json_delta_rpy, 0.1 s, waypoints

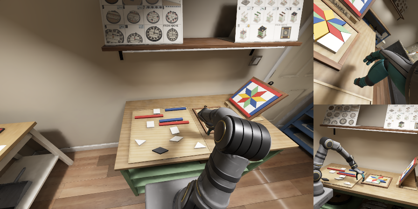R 371 -270 63, 1 -4 -100, -24 -97 3, 54, tips 13 6 104, 20 72 105, 6 73 105. Base. Camera 24 148 645, 76 -10 -64, -12 -99 0

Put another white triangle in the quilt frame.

{"arm": {"position": {"x": -35.0, "y": 91.0, "z": -8.0}, "rotation": {"roll": 2.1, "pitch": 0.8, "yaw": -27.9}, "grip": 0.66, "thumb": {"thumb_x": 0.0, "thumb_y": -0.2, "thumb_z": 0.0}, "index": {"index_x": 0.0, "index_y": 0.2, "index_z": 0.0}, "middle": {"middle_x": 0.0, "middle_y": 0.2, "middle_z": 0.0}}, "base": {"forward": 0.3, "left": 0.2, "turn_left": 0.0}}
